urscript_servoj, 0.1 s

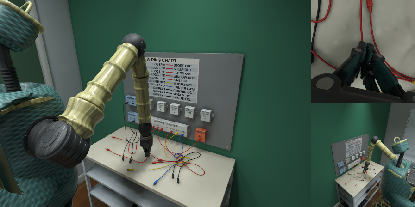R joints 128 -4 5 122 -32 8 7, 637 -136 49, 21 12 -97, 51 -86 1, 3. Torso joints 709. Camera -180 -747 766, 79 52 -34, 54 -84 -2
servoj([2.2334, -0.0685, 0.0844, 2.1212, -0.5509, 0.1317, 0.1258])
rq_move(249)
set_torso([0.709])

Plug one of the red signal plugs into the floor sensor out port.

servoj([2.2777, -0.0321, 0.1240, 2.1361, -0.6029, 0.0741, 0.0848])
rq_move(255)
